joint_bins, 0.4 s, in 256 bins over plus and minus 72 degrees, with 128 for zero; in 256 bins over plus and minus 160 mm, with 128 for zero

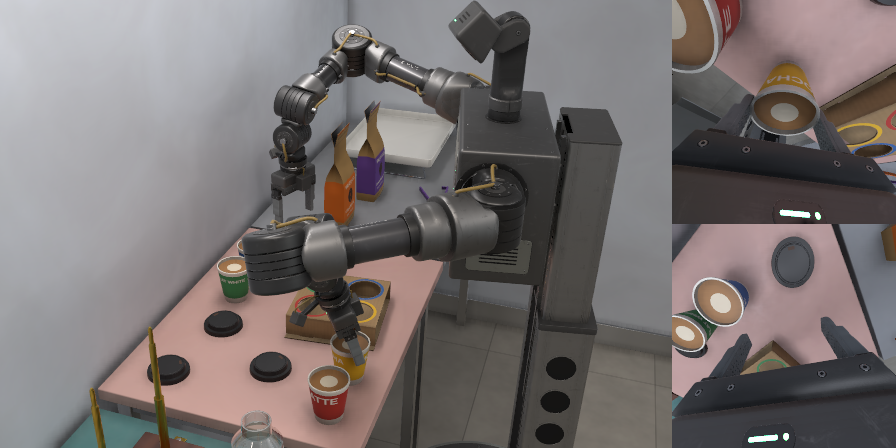R joints 106 30 -117 105 -69 9 16, 516 -238 159, 0 -1 -100, -54 -84 1, 98. L joints 90 32 -112 131 -64 1 31, 315 180 80, -27 -12 -95, 42 -91 0, 80. Torso joints 734. Base. Camera 162 1472 1058, 13 -87 -47, -99 -15 1

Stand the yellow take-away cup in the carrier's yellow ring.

128 128 128 128 128 128 128 227 133 127 129 132 129 132 134 183 128 128 128 128
